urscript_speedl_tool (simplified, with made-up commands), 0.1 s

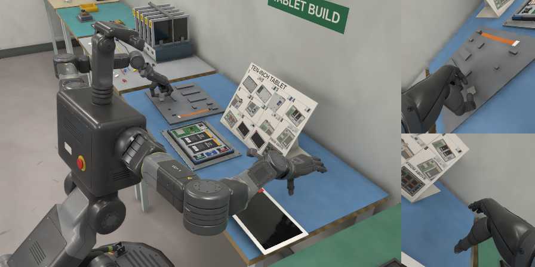R 331 772 923, 37 91 20, 72 -42 55, 96, tips 15 -12 123, 21 106 124, 4 106 125, -13 107 122, -28 104 102. L -181 848 1619, 0 100 0, -97 0 -24, 13, tips 17 -27 107, 17 -67 108, 7 -43 74, -10 -40 66, -22 -39 60. Base. Camera 878, 0 55 84, 100 -1 0

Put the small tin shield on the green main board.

right: speedl(in_tool([0.000, 0.000, 0.000, 0.00, 0.00, 0.00]), a=5)
right: rq_move(0)
right: set_thumb([0.000, 0.000, 0.000])
right: set_index([0.000, 0.000, 0.000])
right: set_middle([0.000, 0.000, 0.000])
right: set_ring([0.000, 0.000, 0.000])
right: set_little([0.000, 0.000, 0.000])
left: speedl(in_tool([0.008, -0.002, 0.039, 0.00, 0.00, 0.00]), a=5)
left: rq_move(220)
left: set_thumb([0.000, 0.000, 0.000])
left: set_index([0.000, 0.000, 0.000])
left: set_middle([0.000, 0.000, 0.000])
left: set_ring([0.000, 0.000, 0.000])
left: set_little([0.000, 0.000, 0.000])
set_base([0.000, 0.000, 0.00])
